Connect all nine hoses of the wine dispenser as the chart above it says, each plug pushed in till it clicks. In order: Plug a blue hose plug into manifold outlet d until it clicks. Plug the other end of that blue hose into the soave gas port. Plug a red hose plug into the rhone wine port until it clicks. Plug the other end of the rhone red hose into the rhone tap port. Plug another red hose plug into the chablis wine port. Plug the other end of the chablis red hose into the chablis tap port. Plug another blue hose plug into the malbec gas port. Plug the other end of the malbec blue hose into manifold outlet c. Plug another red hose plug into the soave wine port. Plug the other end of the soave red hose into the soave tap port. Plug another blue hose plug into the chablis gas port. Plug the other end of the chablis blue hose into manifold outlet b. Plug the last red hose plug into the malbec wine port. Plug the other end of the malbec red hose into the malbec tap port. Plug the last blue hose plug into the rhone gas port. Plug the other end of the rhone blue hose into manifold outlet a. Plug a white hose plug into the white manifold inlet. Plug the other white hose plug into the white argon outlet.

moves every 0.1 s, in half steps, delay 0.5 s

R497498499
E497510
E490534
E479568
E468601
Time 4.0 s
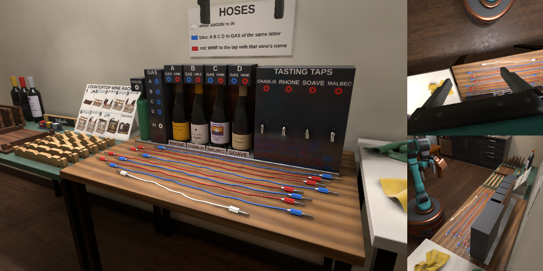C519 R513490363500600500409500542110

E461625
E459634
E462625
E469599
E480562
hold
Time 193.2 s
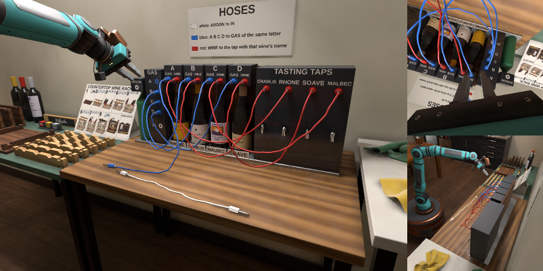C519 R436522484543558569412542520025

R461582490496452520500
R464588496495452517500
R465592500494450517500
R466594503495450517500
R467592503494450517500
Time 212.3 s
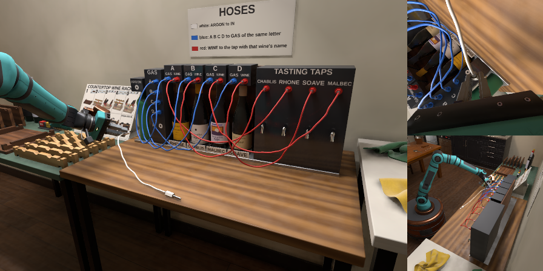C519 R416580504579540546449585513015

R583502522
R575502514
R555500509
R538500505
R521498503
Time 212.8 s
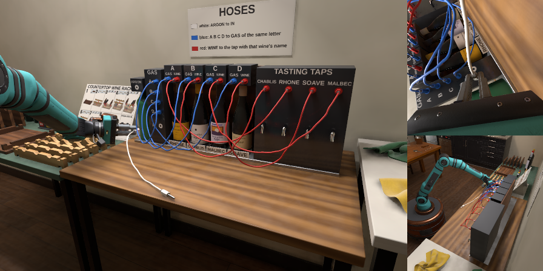C519 R426581515590514540481598508015

hold
hold
hold
hold
hold
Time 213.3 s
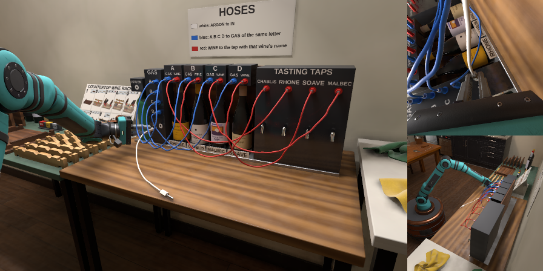C519 R438581518591511540485598508015

R505496502502498499500
R509496509504494498500
R514496518
R518496524504496498500
R517496529
R519496531502498499500
R516496532
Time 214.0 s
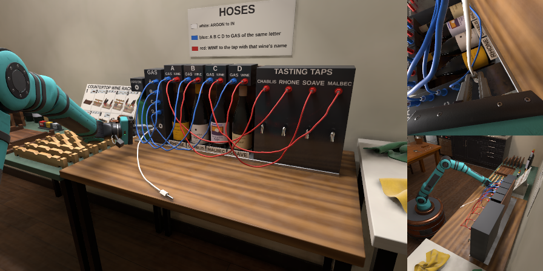C519 R439582518591511540485598508015

R518496531
R518496531
R518496531
R514496522
R506496506
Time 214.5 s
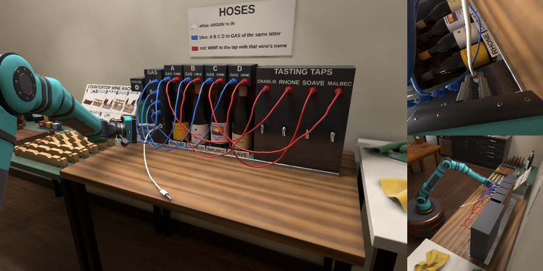C519 R442581523590509542486599509015

R503496501
hold
hold
hold
hold
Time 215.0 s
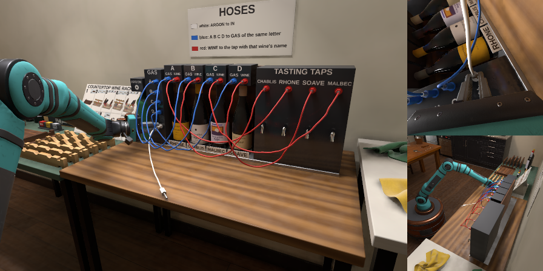C519 R445581528590509542486599509015

R503496501
R502496499500498500510
hold
hold
hold
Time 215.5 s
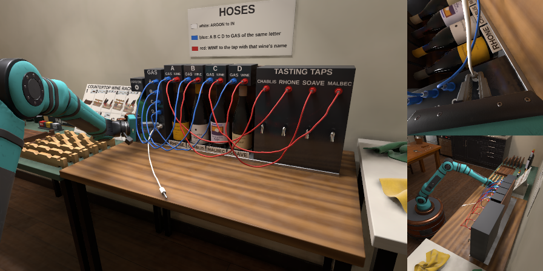C519 R445581528590509542486599509015

R496494493
R479494485
R456494475500502500500
R429492462498504501500
R408492452498508504500
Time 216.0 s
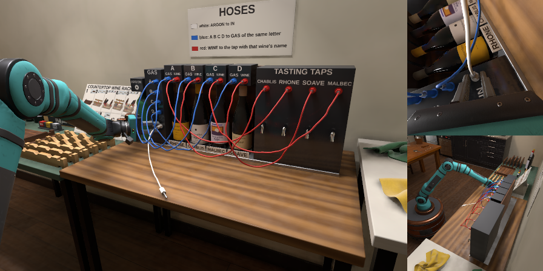C519 R445582528590509543486599509025

R398490439500510512500
R403486429502516520500
R422484424506520531500
R442484427509522538500
R457484430510524544500
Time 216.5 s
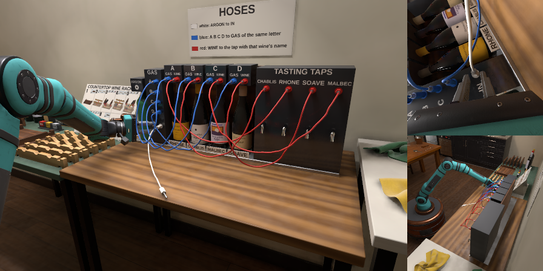C519 R439581525590509542486599509025

R463484431512524545500
R466484432514526544500
R465484432515526541500
R466484432516528541500
R466484432517528541500
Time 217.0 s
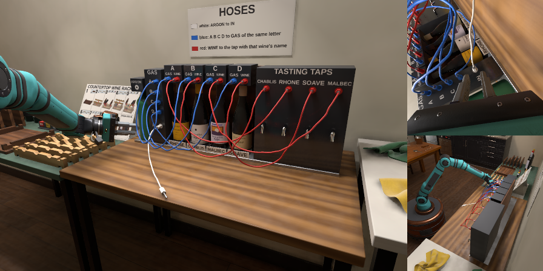C519 R422579512592522533473595513025

R467484434518528540500
R467484434520528540500
R471486433520530537500
R476486434522532536500
R488488434523534530500
